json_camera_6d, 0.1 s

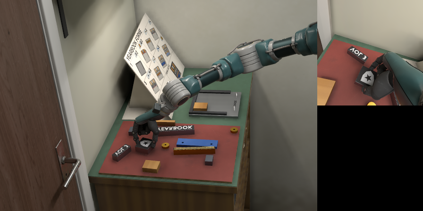R -46 129 1819, -2 94 33, -88 -18 44, 27, tips 14 18 124, 15 76 125, 6 43 64, -10 41 57, -21 40 53. Base. Camera 1096, -9 -85 -52
{"arm": {"position": [-0.046, 0.129, 1.819], "rotation": [-0.470, 0.283, -0.836, -0.883, -0.176, 0.436], "gripper": 0.027, "thumb": [0.014, 0.018, 0.124], "index": [0.015, 0.076, 0.125], "middle": [0.006, 0.043, 0.064], "ring": [-0.010, 0.041, 0.057], "little": [-0.021, 0.040, 0.053]}, "base": [0.000, 0.000, 0.000]}

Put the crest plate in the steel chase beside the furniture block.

{"arm": {"position": [-0.045, 0.105, 1.807], "rotation": [-0.447, 0.287, -0.847, -0.894, -0.162, 0.417], "gripper": 0.012, "thumb": [0.019, 0.060, 0.108], "index": [0.021, 0.033, 0.108], "middle": [0.006, 0.044, 0.063], "ring": [-0.010, 0.041, 0.057], "little": [-0.021, 0.041, 0.051]}, "base": [0.000, 0.000, 0.000]}
